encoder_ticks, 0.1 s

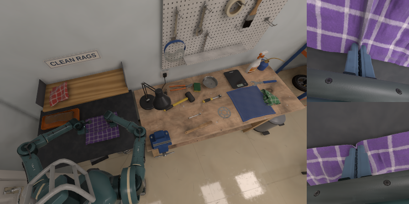R joints 72 12 -85 66 -106 84 -43, 536 -47 14, 1 0 -100, -99 -11 -1, 2. L joints 94 34 -120 84 96 -63 -36, 511 210 14, 0 1 -100, -99 -10 0, 2. Torso joints 474. Base. Camera 59 -371 1218, 47 -3 -88, -14 -99 -4
2872,2190,1083,2801,836,3002,1564,2,3120,2440,678,3009,3141,1331,1633,2,474,0,0,2048

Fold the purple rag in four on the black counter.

2884,2208,1085,2843,827,3003,1586,2,3140,2453,680,3040,3125,1327,1655,0,474,0,0,2048
